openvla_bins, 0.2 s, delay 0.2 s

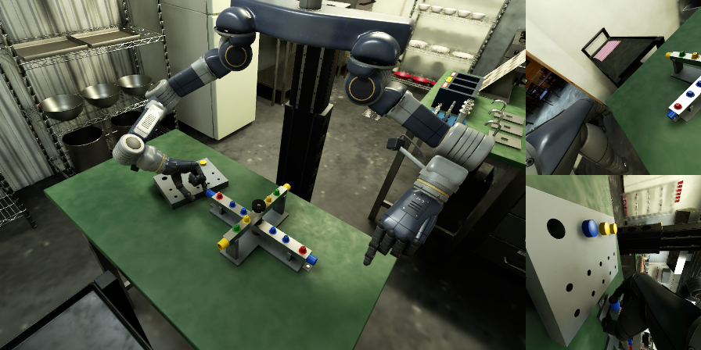R -202 56 893, 50 85 17, 60 -48 64, 21, tips 15 22 124, 15 72 126, 7 44 74, -10 40 66, -21 40 59. L 243 144 580, -7 77 64, 75 -38 54, 65, tips 15 9 124, 15 -99 126, 6 -43 74, -10 -40 66, -21 -39 60. Base. Camera 1527, 6 -77 -64

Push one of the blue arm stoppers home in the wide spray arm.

110 113 127 133 142 150 57 128 128 128 131 126 127 128 128 128 128 128 128 128 128 128 110 119 139 125 139 135 97 128 122 128 128 136 128 128 128 128 128 128 128 128 128 128 128 128 128
